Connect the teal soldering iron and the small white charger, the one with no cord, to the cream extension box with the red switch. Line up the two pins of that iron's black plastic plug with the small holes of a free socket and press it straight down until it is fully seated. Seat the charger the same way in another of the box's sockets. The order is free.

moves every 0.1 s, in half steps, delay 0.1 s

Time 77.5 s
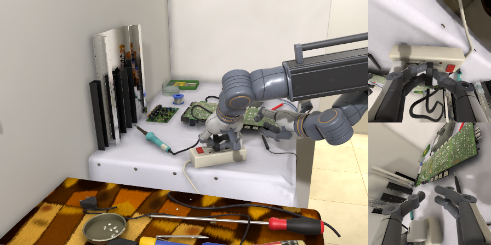C522 R555605495455532584561579502017t500483645i512518646m488517646e603574455 L522611473487580559403502475007t500512644i512488645m488488646e554556435

R467500581453538481500t500520491i500485494m500484494 L504498501500496502500
R456500572444530483500t500502499i500497499m500497499 L505498503500492502500
R447498561438522492500t500492504i500504502m500505502 L509498504502488500500
R440494554434516501500 L511498507502486500500
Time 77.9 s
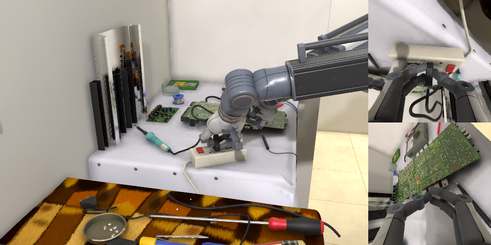C522 R547606512484567573566562458000t500493641i512509644m488508644e583560471 L522611473484580558404501471007t500512644i512488645m488488646e556556435

R437490543434516511500i500504502 L513498507500484500500
R433490532434518517500 L513498507500482500500
R428492518437524522500 L513500507500482500500
R426494509439532523500 L514500510500482500500
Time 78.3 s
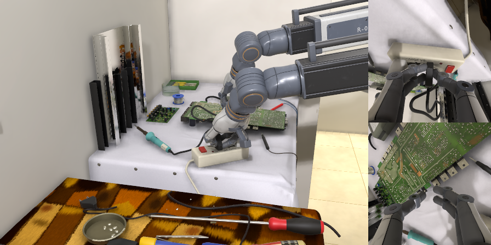C522 R532605520484592535554537425013t500484645i512515646m488514646e569546495 L524611474477579556408501460007t500512644i512488645m488488646e562556437

R422496500440540521500 L514498510502480500500
R419498495441544517500 L515498508502480500500
R414500488444542511500 L513500505500482500500
R410502481444536510500 L511500505500484500500
